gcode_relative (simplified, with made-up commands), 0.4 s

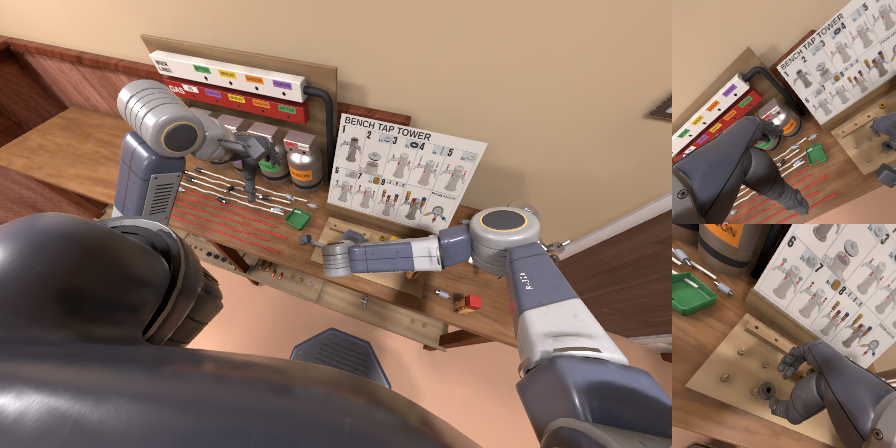R 398 93 846, 0 1 -100, 100 -9 0, 39, tips 15 19 124, 24 74 125, 6 74 125, -10 40 66, -22 39 59. L 382 296 1130, 0 0 -100, -100 0 0, 96, tips 15 12 123, 21 -106 124, 4 -106 125, -13 -107 122, -28 -104 102. Base. Camera 99 25 1504, 50 18 -85, 33 -94 0

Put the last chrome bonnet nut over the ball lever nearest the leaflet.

T1 G91 G1 X-1.9 Y1.3 Z-28.6 A0.0 B0.0 C0.0 S39.9
